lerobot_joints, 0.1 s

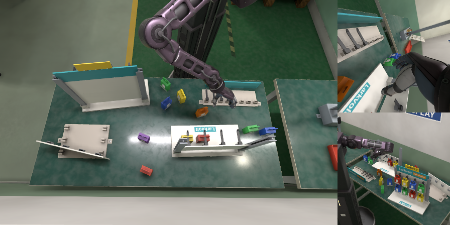R joints -2 81 -46 122 11 -20 14, 355 -280 183, 37 -23 -90, 52 85 0, 65, tips 12 1 105, 18 78 106, 3 78 105, -11 78 102, -23 79 90. Torso joints 782. Base. Camera 434 -696 920, -25 24 -94, 60 80 4
{"j1.pos": -1.6, "j2.pos": 81.0, "j3.pos": -45.9, "j4.pos": 121.8, "j5.pos": 10.8, "j6.pos": -19.9, "j7.pos": 14.2, "grip.pos": 80, "thumb_x.pos": 12.4, "thumb_y.pos": 0.6, "thumb_z.pos": 104.7, "index_x.pos": 17.8, "index_y.pos": 77.8, "index_z.pos": 105.5, "middle_x.pos": 3.2, "middle_y.pos": 78.1, "middle_z.pos": 105.3, "ring_x.pos": -10.6, "ring_y.pos": 78.3, "ring_z.pos": 101.9, "little_x.pos": -23.3, "little_y.pos": 79.2, "little_z.pos": 90.2, "t1.pos": 781.8, "forward.pos": 0.0, "left.pos": 0.0, "turn_left.pos": 0.0}

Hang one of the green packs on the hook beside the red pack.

{"j1.pos": 9.6, "j2.pos": 69.3, "j3.pos": -51.6, "j4.pos": 117.7, "j5.pos": 17.3, "j6.pos": -27.4, "j7.pos": 1.4, "grip.pos": 81, "thumb_x.pos": 12.5, "thumb_y.pos": 0.1, "thumb_z.pos": 104.7, "index_x.pos": 17.8, "index_y.pos": 77.6, "index_z.pos": 105.5, "middle_x.pos": 3.2, "middle_y.pos": 78.9, "middle_z.pos": 105.3, "ring_x.pos": -10.5, "ring_y.pos": 78.6, "ring_z.pos": 102.7, "little_x.pos": -23.1, "little_y.pos": 78.8, "little_z.pos": 90.5, "t1.pos": 781.8, "forward.pos": 0.0, "left.pos": 0.0, "turn_left.pos": 0.0}
